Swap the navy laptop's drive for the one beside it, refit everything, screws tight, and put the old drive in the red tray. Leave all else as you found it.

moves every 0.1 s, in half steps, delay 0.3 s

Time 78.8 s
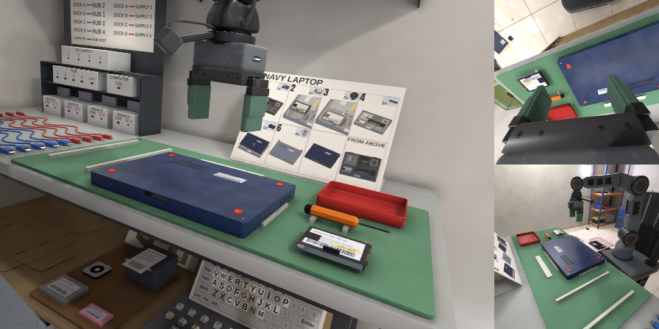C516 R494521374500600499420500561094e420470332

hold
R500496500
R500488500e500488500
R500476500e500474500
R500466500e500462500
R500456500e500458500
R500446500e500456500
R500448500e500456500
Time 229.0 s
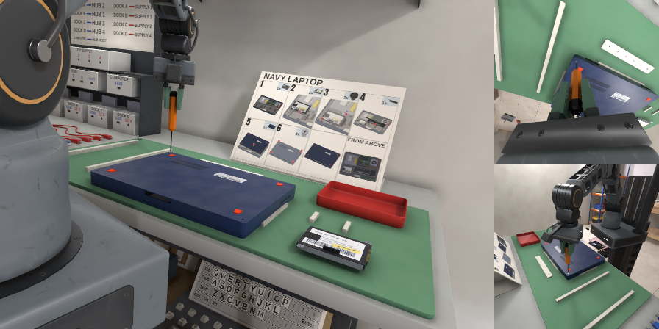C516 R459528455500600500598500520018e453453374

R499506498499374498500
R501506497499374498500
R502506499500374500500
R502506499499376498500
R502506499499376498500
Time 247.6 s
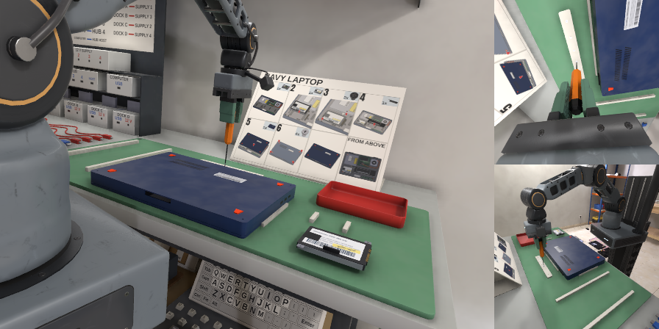C516 R495533455500600500449500414018e469462377

R500496500
R500492500
hold
R500498500
R500504500
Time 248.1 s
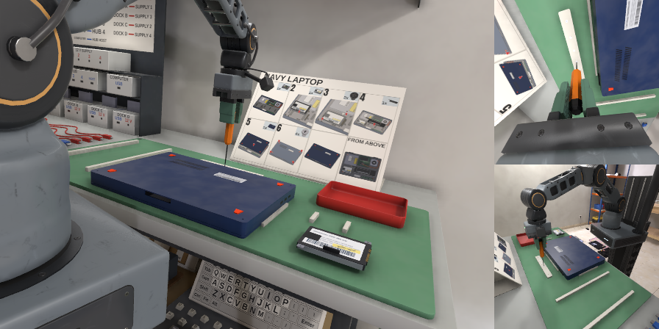C516 R495532455500600500449500414018e469461376

R500506500
R500506500
hold
hold
R502502499
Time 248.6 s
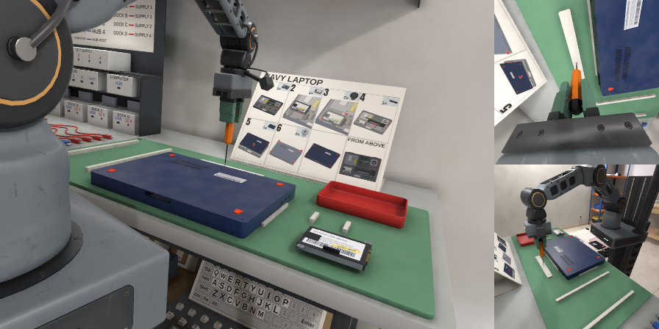C516 R495532455500600500449500414018e469462377

hold
hold
R500498500
R500496500
R500492500
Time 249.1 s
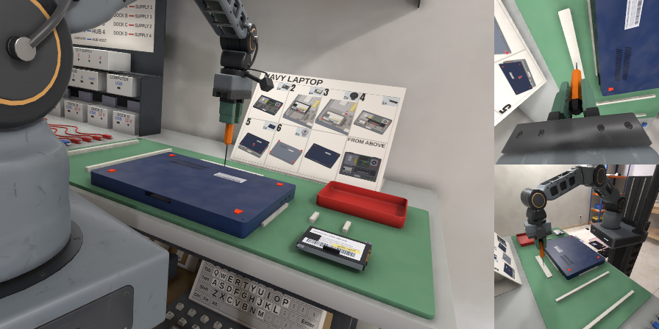C516 R495533455500600500449500414018e469462377

hold
R500498500
R500504500
R500506500
R500506500
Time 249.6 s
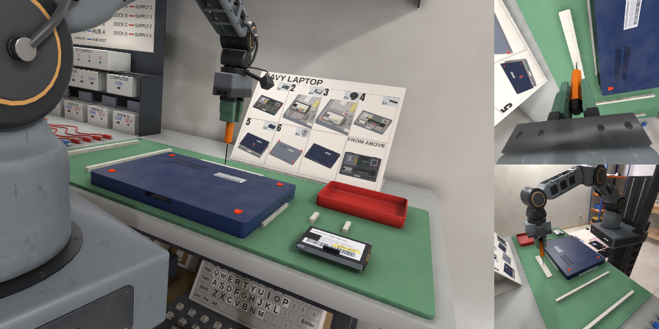C516 R495532455500600500449500414018e469461376

hold
hold
R502498499
R502496499
R500492500
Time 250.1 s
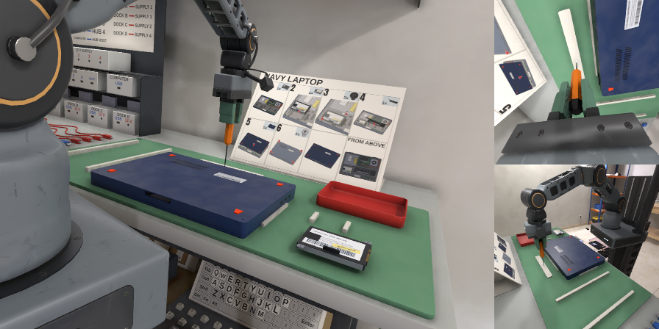C516 R495533455500600500449500414018e469462377

R500492500
R500498500
R500506500
R500508500
R500506500
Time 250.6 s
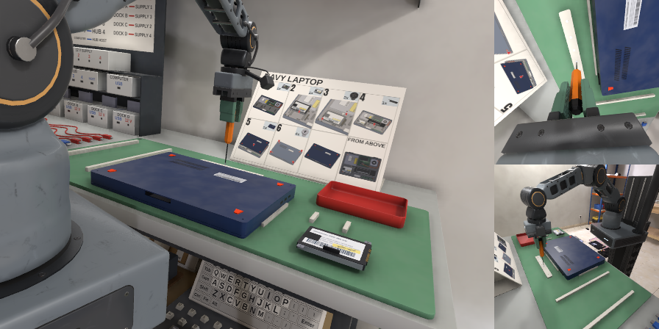C516 R495532455500600500449500414018e469461376

hold
hold
R500498500
R500496500
R500492500
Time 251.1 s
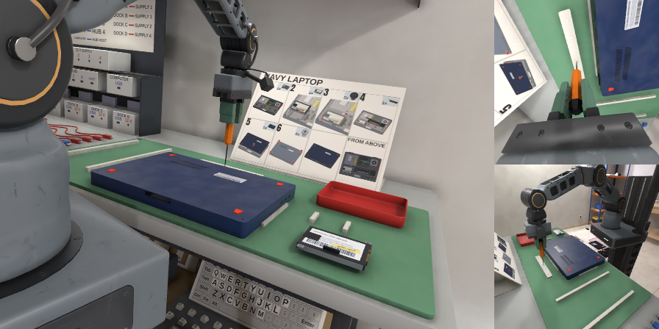C516 R495533455500600500449500414018e469462377

R500490500
R500490500
R500490500
hold
hold
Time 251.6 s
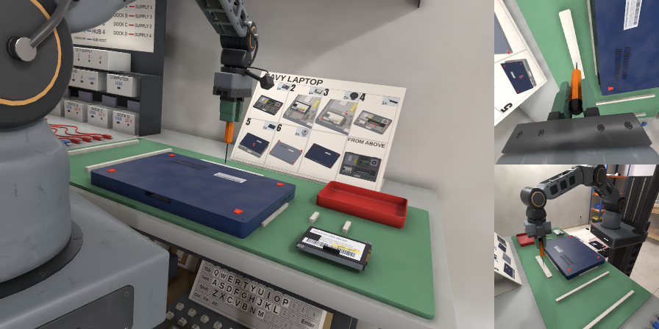C516 R495531455500600500449500414018e469461376

hold
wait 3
R500504500
R500508500
R500510500
R500508500
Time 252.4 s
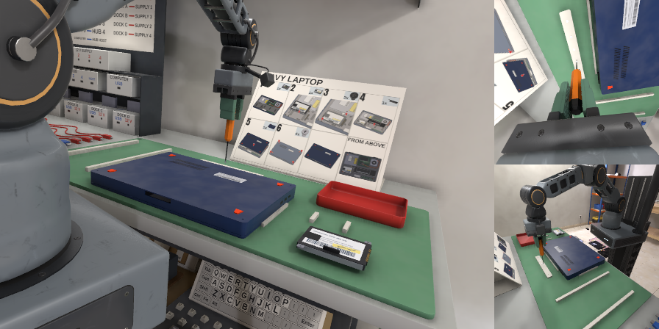C516 R495531455500600500449500414018e469461376

R499508498
R499506498
hold
hold
R500498500
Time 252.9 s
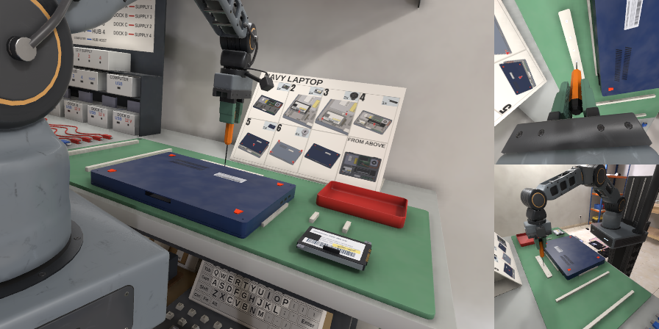C516 R494533455500600500449500414018e469461376

R500496500
R500494500
R500492500
R500498500
R500504500
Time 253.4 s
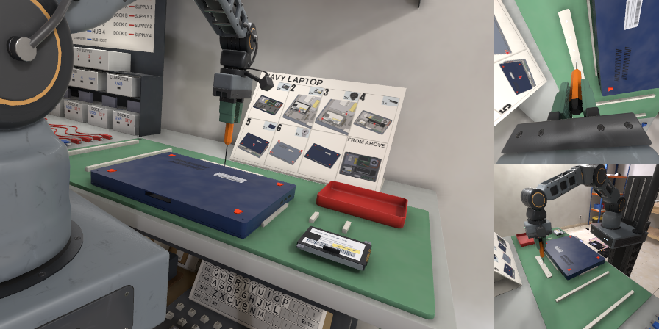C516 R494532455500600500449500414018e469461376

R500508500
hold
R502502499
hold
hold
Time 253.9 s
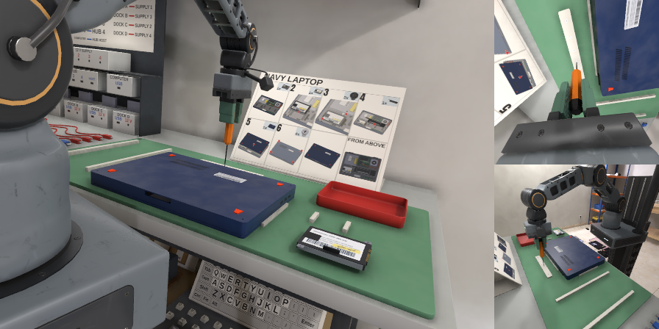C516 R494533455500600500449500414018e469462377

R500500500
hold
R500502500
R500504500
R500504500
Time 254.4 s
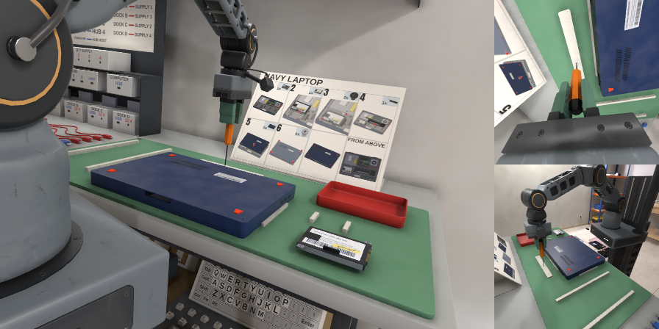C516 R495533455500600500449500414018e469462377

R500502500
R500502500
hold
hold
R500500500
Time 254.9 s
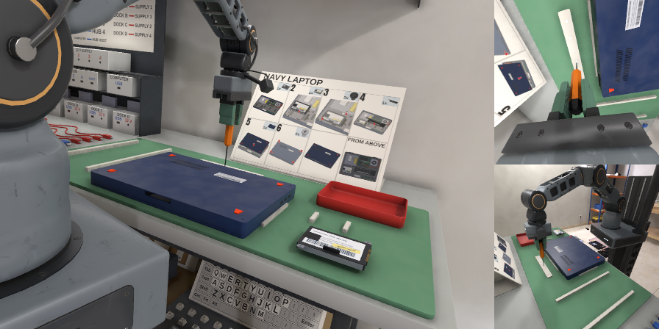C516 R495534455500600500449500414018e469462377

R501498497
R502498495
R502498492
R504500491
R504498491
R502492492
R502482492
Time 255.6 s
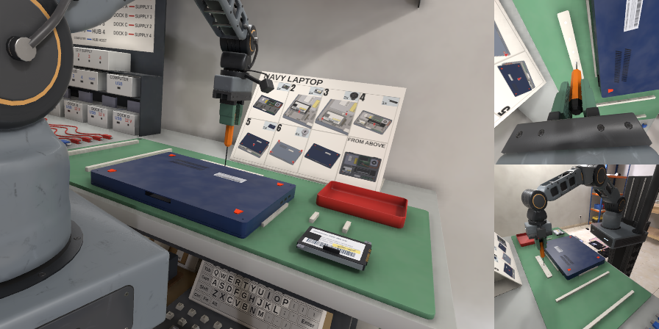C516 R495534454500600500449500414018e469461376

R506462490498500497500
R512446484497500495500
R533452461495500491500
R556470437494498490500
R570486424494498490500
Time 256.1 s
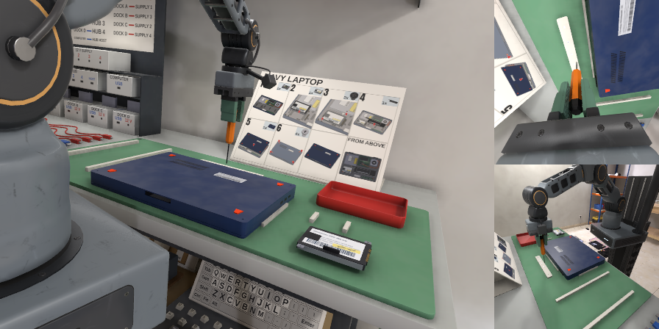C516 R496528451501600499449500414018e469456373

R574494420493498488500
R575500417493498488500
R575500417493498488500
R575500417493498488500
R575502417493498488500
